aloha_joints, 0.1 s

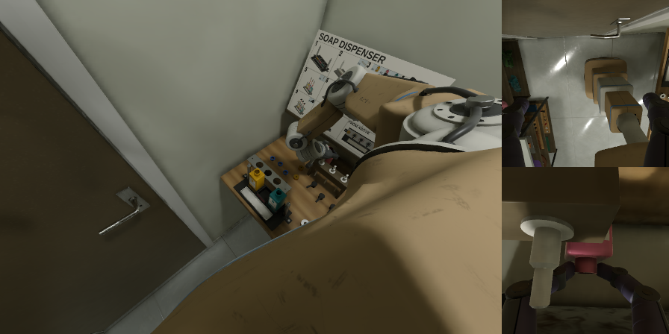R joints 66 48 -131 79 -74 -47 148, 247 -648 973, -2 -82 -57, 100 -2 0, 19, tips 0 -18 145, 0 18 146. L joints 152 10 -138 83 -71 63 -124, 394 228 1414, 0 0 -100, 0 -100 0, 126, tips 0 75 146, 0 -74 147. Torso joints 725. Base. Head -40 55. Camera 71 -49 1584, 44 -37 -82, -64 -77 0
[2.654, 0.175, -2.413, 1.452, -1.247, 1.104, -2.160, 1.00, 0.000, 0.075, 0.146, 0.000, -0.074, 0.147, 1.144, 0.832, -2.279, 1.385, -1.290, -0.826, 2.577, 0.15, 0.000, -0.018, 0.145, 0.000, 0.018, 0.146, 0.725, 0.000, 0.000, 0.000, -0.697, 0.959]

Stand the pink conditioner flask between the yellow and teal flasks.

[2.654, 0.176, -2.413, 1.452, -1.247, 1.103, -2.160, 1.00, 0.000, 0.075, 0.146, 0.000, -0.074, 0.147, 1.153, 0.836, -2.276, 1.395, -1.302, -0.828, 2.580, 0.03, 0.000, 0.002, 0.136, 0.000, -0.012, 0.131, 0.725, 0.000, 0.000, 0.000, -0.697, 0.959]
